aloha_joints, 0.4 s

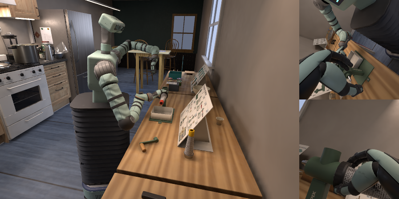R joints 24 32 -60 122 -37 -69 128, 437 -17 154, 72 50 -47, 64 -22 74, 52, tips 14 7 105, 21 71 105, 5 71 105. L joints 93 92 -84 114 -61 73 71, 403 239 272, 22 -9 -97, 39 92 0, 45, tips 13 -10 104, 20 -68 106, 6 -68 105. Torso joints 267. Base. Camera 186 -1186 598, 11 92 -37, 99 -12 2
[1.622, 1.598, -1.474, 1.986, -1.068, 1.278, 1.243, 0.55, 0.013, -0.010, 0.104, 0.020, -0.068, 0.106, 0.006, -0.068, 0.105, 0.427, 0.551, -1.054, 2.134, -0.654, -1.206, 2.229, 0.64, 0.014, 0.007, 0.105, 0.021, 0.071, 0.105, 0.005, 0.071, 0.105, 0.267, 0.000, 0.000, 0.000]

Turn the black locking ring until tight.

[1.622, 1.596, -1.474, 1.982, -1.068, 1.279, 1.241, 0.56, 0.012, -0.010, 0.104, 0.020, -0.068, 0.105, 0.005, -0.068, 0.105, 0.481, 0.422, -0.678, 2.245, 0.546, -1.621, 2.110, 0.47, 0.013, 0.020, 0.104, 0.020, 0.066, 0.105, 0.005, 0.064, 0.104, 0.267, 0.000, 0.000, 0.000]
